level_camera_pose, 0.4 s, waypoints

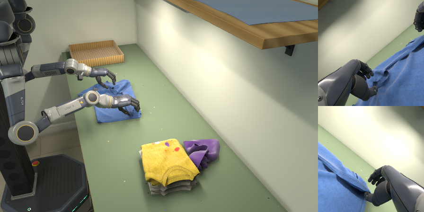R -128 741 1058, 43 88 20, 79 -48 37, 30, tips 15 24 124, 21 69 126, 4 69 125, -13 70 122, -28 72 109. L -276 733 1305, 45 89 12, -86 46 -23, 30, tips 15 -24 124, 21 -69 125, 4 -69 125, -13 -70 122, -27 -72 110. Base. Camera 1563, 1 56 83, 100 -1 0
R468685515543588520579452537030t500500500i500500500m500500500r500500500l500500500 L431683576545589512414546477030t500500500i500500500m500500500r500500500l500500500 B500500500

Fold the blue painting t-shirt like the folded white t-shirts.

R446674509517598509587481546030t500499501m500500501l501500500 L407671573516599502402516495030
